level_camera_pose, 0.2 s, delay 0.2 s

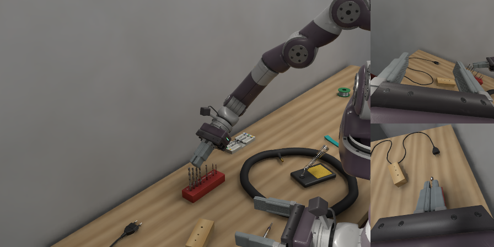R -10 677 1039, -60 54 -58, -70 -1 71, 4. L 95 545 616, -88 7 47, 47 -7 88, 94. Camera 796, -3 46 89, 100 7 0
R497669510440554442430499571004 L524636404412507547547493588094

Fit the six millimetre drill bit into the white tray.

R497663510440554441430499571000
